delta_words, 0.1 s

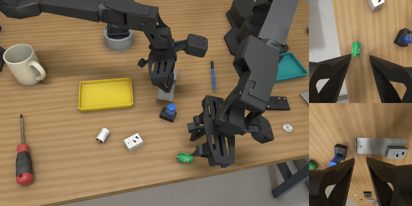R 49 520 432, 25 96 -11, 11 9 99, 24. L 107 527 258, -29 96 4, 1 -4 100, 36. Camera 580, 2 81 59, 100 -2 0

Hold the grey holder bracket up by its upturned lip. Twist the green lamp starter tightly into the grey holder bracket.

R down 12 near 5 tipaway 1 cw 1 tipright 1 L left 2 down 15 near 5 tipnear 1 cw 2
